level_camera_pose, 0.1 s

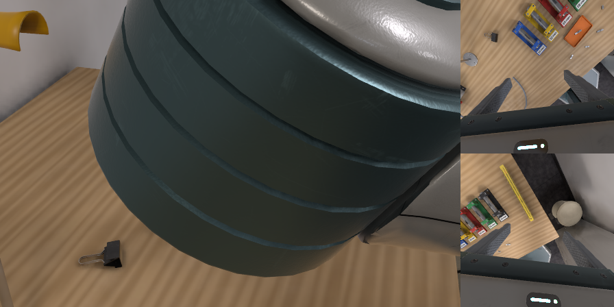R 235 235 932, 0 100 0, 83 0 56, 128. L 58 260 489, 0 100 0, 83 0 56, 128. Camera 1259, 0 52 86, 100 0 0
R559559483500600500583500556128 L515565372500600500583500556128

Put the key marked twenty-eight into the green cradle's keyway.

L515565372500600500583500556118
